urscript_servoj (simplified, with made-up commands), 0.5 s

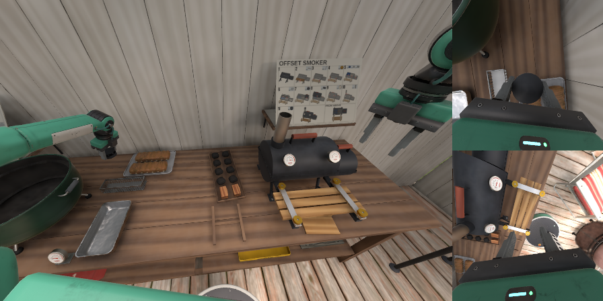R joints 116 65 -88 112 -69 109 -78, 473 -343 437, -1 0 -100, -77 -64 1, 52. L joints 99 61 -118 67 -99 74 -85, 646 663 158, 2 35 -94, 100 -7 0, 57. Torso joints 636. Base. Head 6 41. Camera 139 9 675, 75 8 -66, 10 -99 0
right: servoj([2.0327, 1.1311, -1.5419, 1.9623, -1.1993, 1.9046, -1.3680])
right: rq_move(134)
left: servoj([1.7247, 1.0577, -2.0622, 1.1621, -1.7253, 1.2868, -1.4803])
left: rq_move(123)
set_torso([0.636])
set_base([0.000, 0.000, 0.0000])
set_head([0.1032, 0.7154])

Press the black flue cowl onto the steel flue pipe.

right: servoj([2.0322, 1.1313, -1.5422, 1.9628, -1.2002, 1.9037, -1.3682])
left: servoj([1.8720, 1.0652, -2.0478, 1.4429, -1.7550, 1.3913, -1.5102])
left: rq_move(146)
set_head([0.1020, 0.7159])
